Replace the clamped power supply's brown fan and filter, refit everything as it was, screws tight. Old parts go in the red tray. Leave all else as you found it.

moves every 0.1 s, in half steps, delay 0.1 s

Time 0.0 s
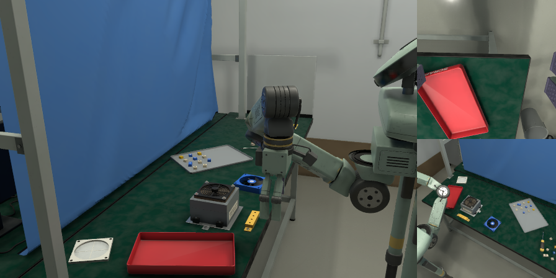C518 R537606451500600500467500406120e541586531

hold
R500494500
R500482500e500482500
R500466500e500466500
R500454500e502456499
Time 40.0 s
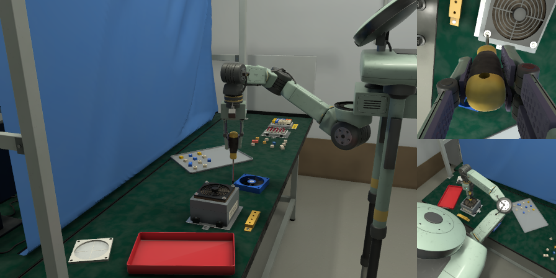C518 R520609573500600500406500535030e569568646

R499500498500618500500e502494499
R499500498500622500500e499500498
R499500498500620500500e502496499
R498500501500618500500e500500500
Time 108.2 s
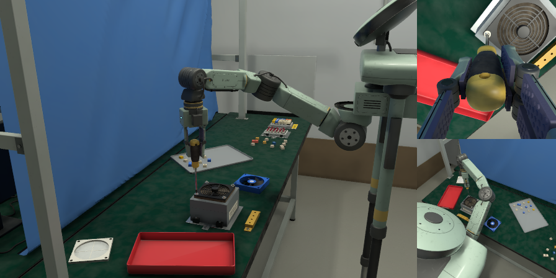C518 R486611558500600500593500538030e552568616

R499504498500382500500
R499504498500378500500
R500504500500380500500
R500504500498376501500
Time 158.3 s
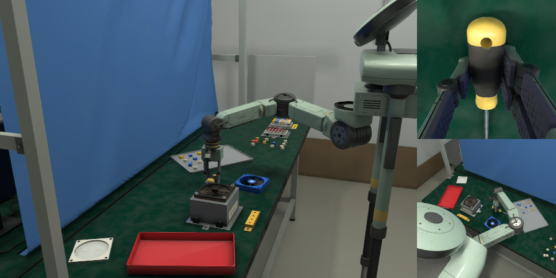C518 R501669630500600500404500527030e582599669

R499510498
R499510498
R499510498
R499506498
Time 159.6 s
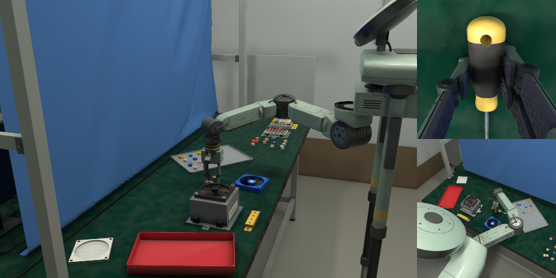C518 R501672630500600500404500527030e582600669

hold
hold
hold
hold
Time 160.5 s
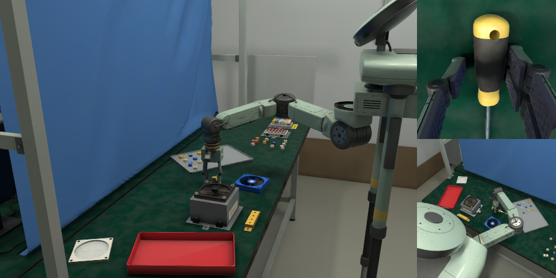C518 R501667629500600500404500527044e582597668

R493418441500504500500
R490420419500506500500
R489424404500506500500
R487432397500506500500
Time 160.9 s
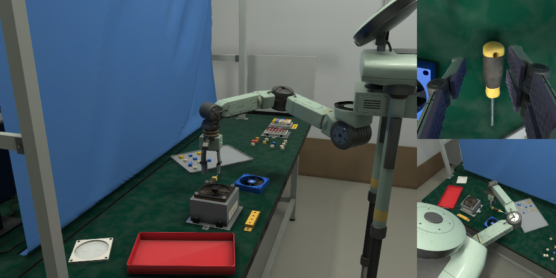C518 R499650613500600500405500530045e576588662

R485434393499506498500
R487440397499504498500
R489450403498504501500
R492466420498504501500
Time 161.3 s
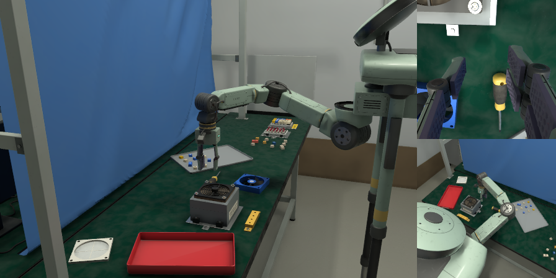C518 R497637591500600500406500534045e565581649

R493484448500504500500
R496496474
hold
R500500500
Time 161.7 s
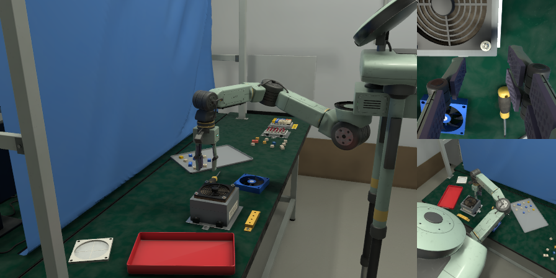C518 R496634584500600500407500536044e562580645

hold
R500502500500500500468
R500510500
R500518500
R500522500
R500524500
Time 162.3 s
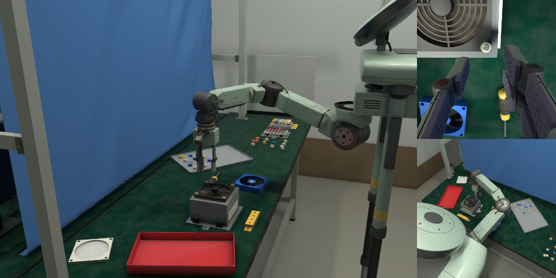C518 R496637583500600500407500536029e562581645

R501522502
R503522501
R502522499
R500522500
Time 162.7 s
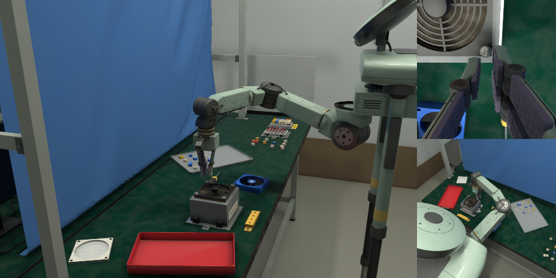C518 R496642584500600500407500536012e561583646

R500522500
R500520500
R500510500
hold
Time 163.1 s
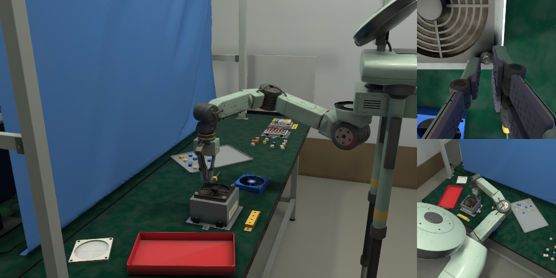C518 R496646584500600500407500536012e561585646

hold
R500502500
R500504500
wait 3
R500504500500500500494
hold
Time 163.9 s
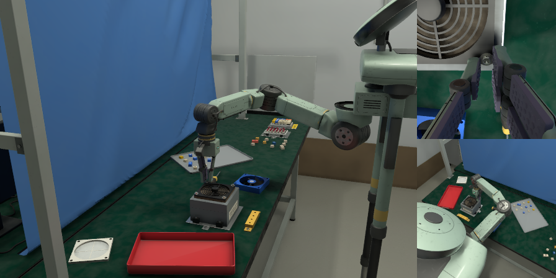C518 R496646583500600500407500536012e561585646

hold
hold
hold
hold
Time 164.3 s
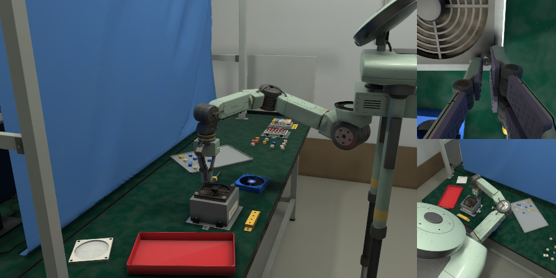C518 R496646583500600500407500536008e561585646

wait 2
R500492500
R500478500
R503454497
R509436491
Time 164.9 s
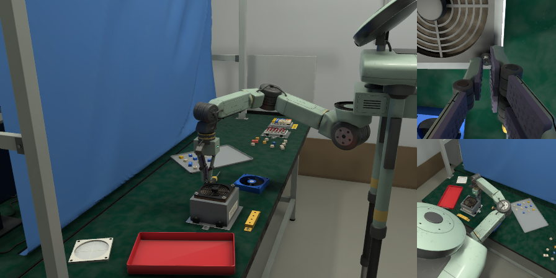C518 R496643583500600500407500536007e562583646

R532430468
R555436444
R572464425
R581496414e489500485
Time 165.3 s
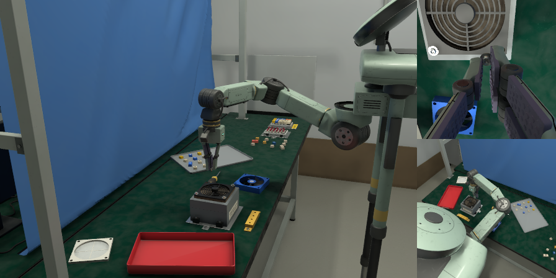C518 R505629575500600500407500536007e563575643

R581526414e476528485
R577548420e473530482
R570566426
R565578434
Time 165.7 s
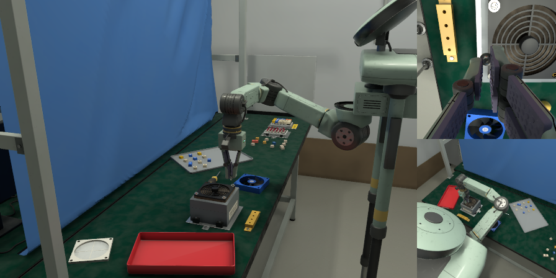C518 R521636557499600500407499536007e558580639

R555592444
R541592459
R525578475
R511556488
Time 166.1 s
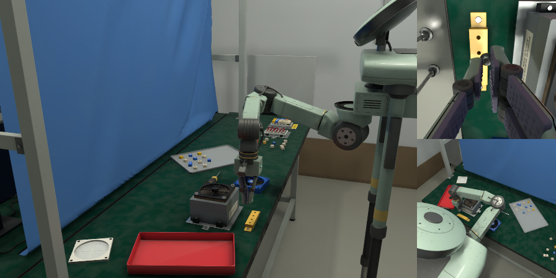C518 R532655546500600501407500536007e552586634

R503530497
hold
hold
R500500500
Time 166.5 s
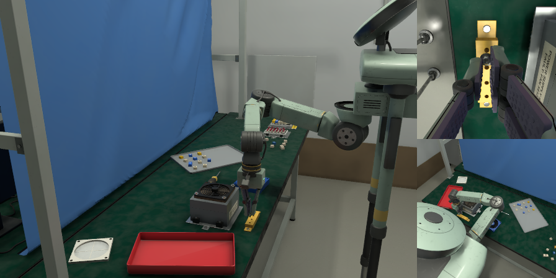C518 R533660546500600500407500536007e552588633

R500504500
R500514500
R500526500
R498528501
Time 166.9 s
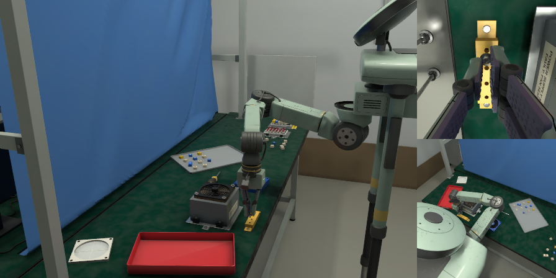C518 R533662546500600500407500536007e551589633

R499524503
R501520502
R500516500
hold
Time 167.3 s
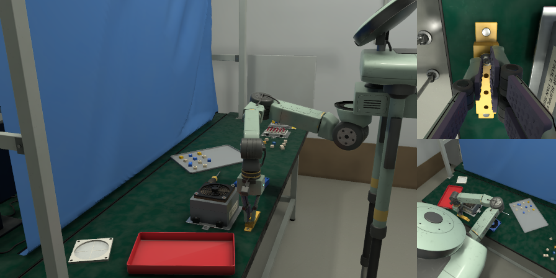C518 R533667546500600500407500536007e551592633

R500502500
hold
hold
R500500500500498500504
hold
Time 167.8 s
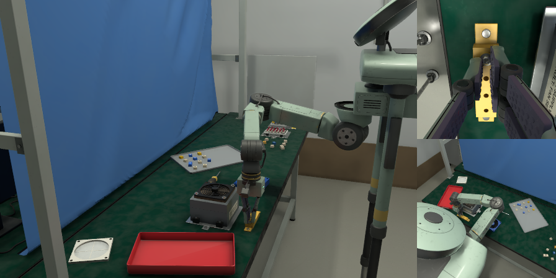C518 R533668546500600500406500535007e551592633

hold
hold
hold
hold
R500478500
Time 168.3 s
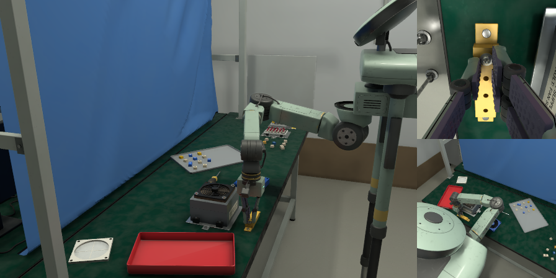C518 R533668546500600500406500535012e551592633

R496450501
R487422504
R475404508
R461398511
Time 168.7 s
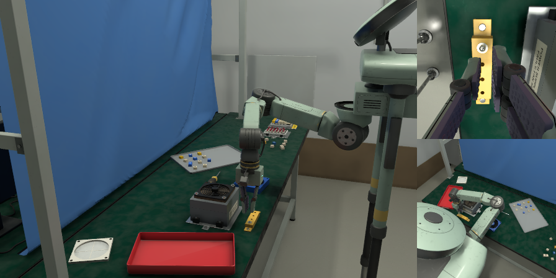C518 R530653547500600500406500535012e553585634

R446398516
R435406520
R423416521
R411430525
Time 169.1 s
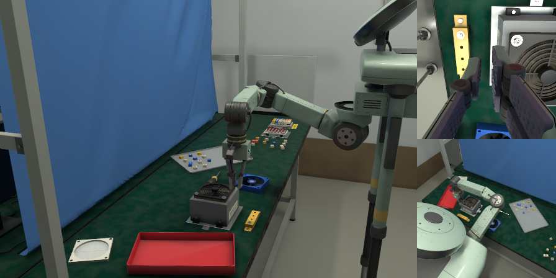C518 R517632551500600500406500535012e555577632

R404448528
R396478530
R396512530
R414552527
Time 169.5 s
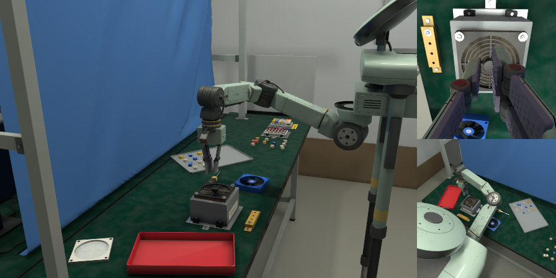C518 R495626557501600500406501535012e551578626

R441578520
R467574509
R486556503
R496530501
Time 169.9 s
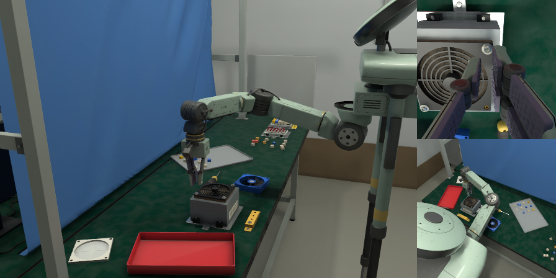C518 R487640559501600500406501535012e548586625

hold
hold
hold
R502510499
R502520499
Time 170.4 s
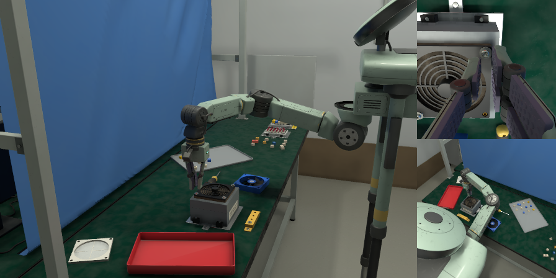C518 R487642560500600500406500535012e548587625

R500522500500502500500
R500518500
hold
R500504500
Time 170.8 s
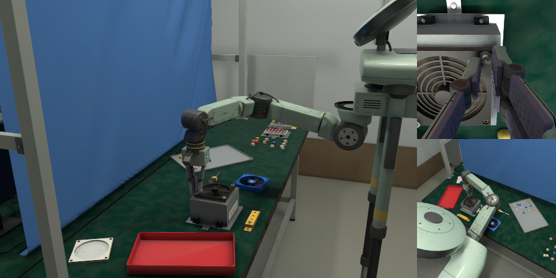C518 R487646559500600500407500536012e548588626

hold
hold
hold
R500502500500500500494
R500502500500500500494
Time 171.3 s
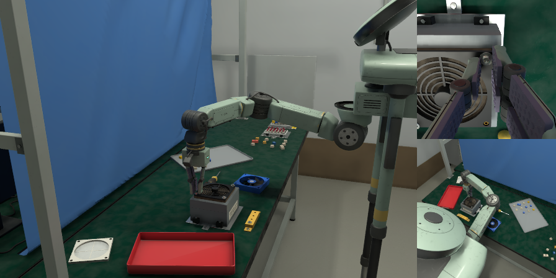C518 R487646559500600500407500536012e548588626

R500502500500500500494
hold
hold
hold
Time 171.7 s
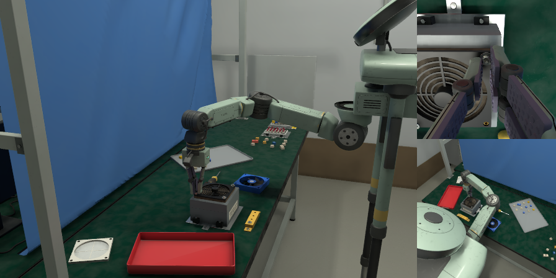C518 R487646560500600500407500536008e548588626

hold
hold
R500490500
R500476500
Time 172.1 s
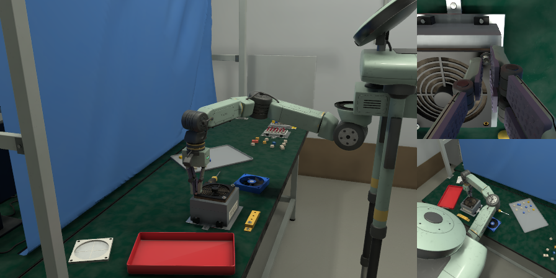C518 R487646560500600500407500536007e548588626

R504456499
R512440498
R538432494
R570436487
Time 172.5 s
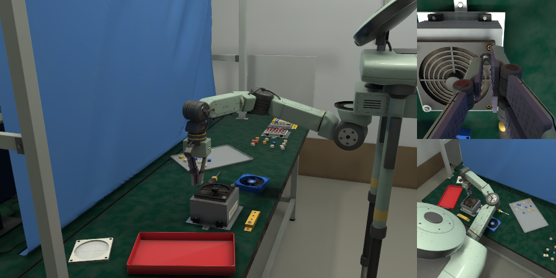C518 R491634559500600500407500536007e550582626

R597462482
R610496482
R609528485
R606550484
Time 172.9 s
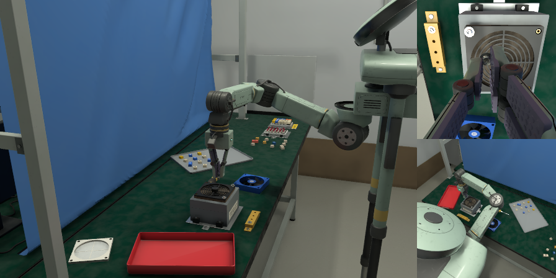C518 R512631555499600500407499536007e556577634

R598570484e508526529
R586582486
R568592488
R552590491
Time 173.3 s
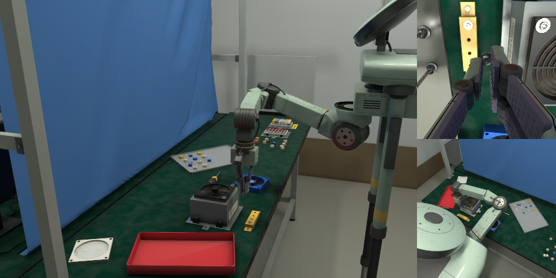C518 R531648552499600500407499536007e557583639

R532576496
R514554497
R506530498
hold
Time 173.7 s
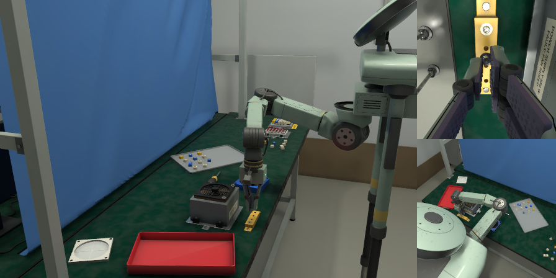C518 R535661552500600500407500536007e555588639

hold
hold
R498514501
R498526501
R500530500
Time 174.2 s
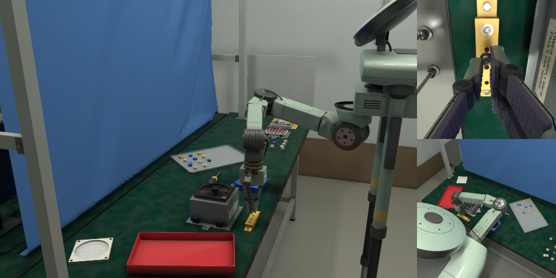C518 R535662552500600500407500536007e555589639

R500524500
R500520500
R500514500
R500508500
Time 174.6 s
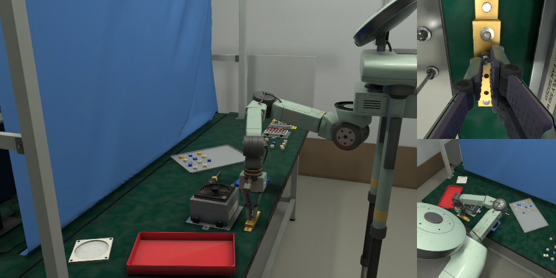C518 R535667552500600500407500536007e554591639

hold
hold
hold
R500500500500498500505
hold
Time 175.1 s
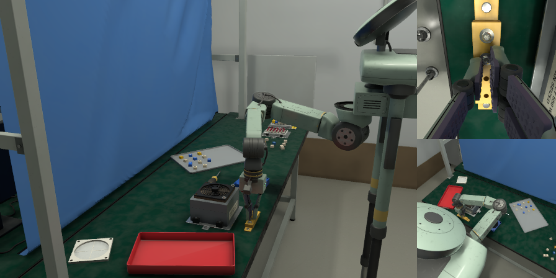C518 R535668552500600500406500535008e554592639

hold
hold
hold
hold
R498474501
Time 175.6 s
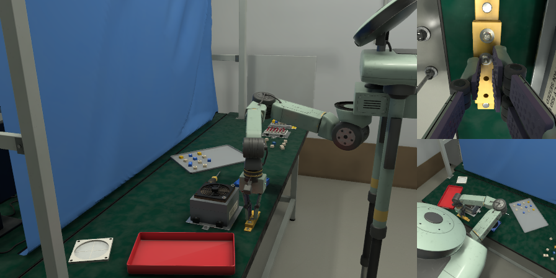C518 R535668552500600500406500535012e554592639

R494442500
R480410498
R468394498
R449388498
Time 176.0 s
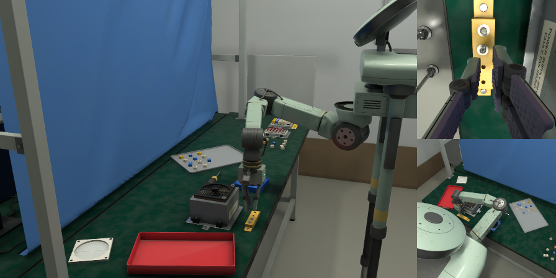C518 R532654552500600500406500535013e556584638

R431396496
R416436494
R410478494
R436520498
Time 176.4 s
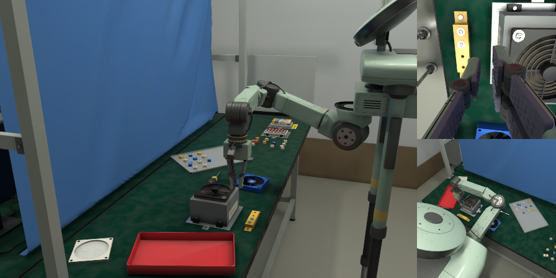C518 R517636551500600500406500535013e554579632

R468542500
R492532501
hold
R500502500
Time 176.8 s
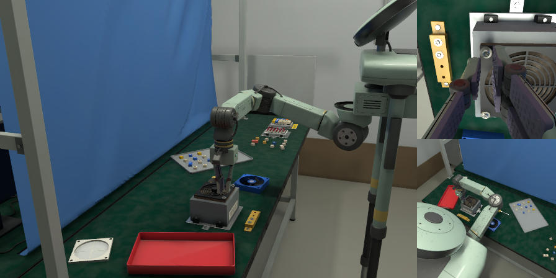C518 R511642551500600500406500535012e552582631

R500502500
hold
hold
R500510500
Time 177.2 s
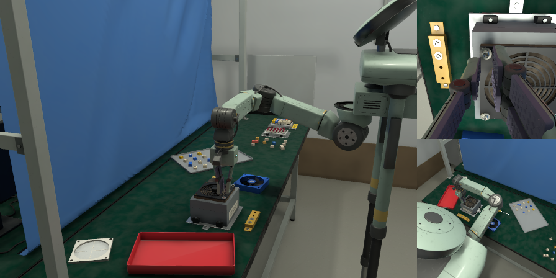C518 R511642550500600500406500535013e552582631

R502518499
R502522499
R500518500
R500510500
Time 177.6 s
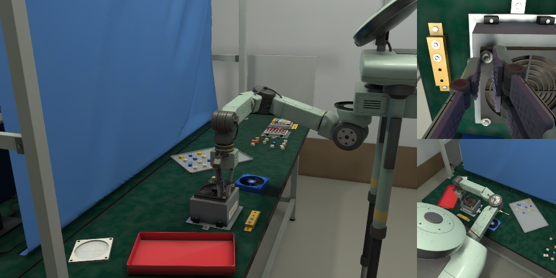C518 R511645550500600500406500535013e552584631

hold
R500502500500502500500
hold
hold
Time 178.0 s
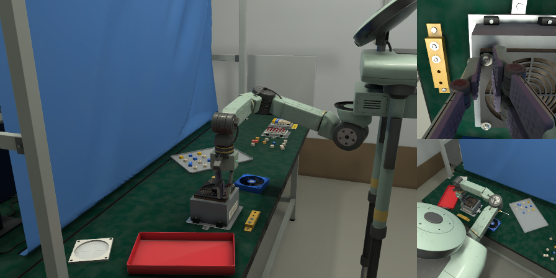C518 R511646550500600500406500535012e552584631

R500502500500500500494
hold
hold
hold
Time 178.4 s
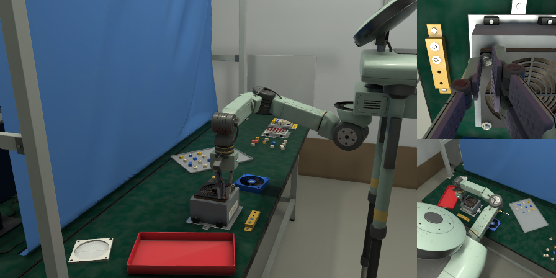C518 R511646550500600500406500535008e552584631

hold
hold
hold
hold
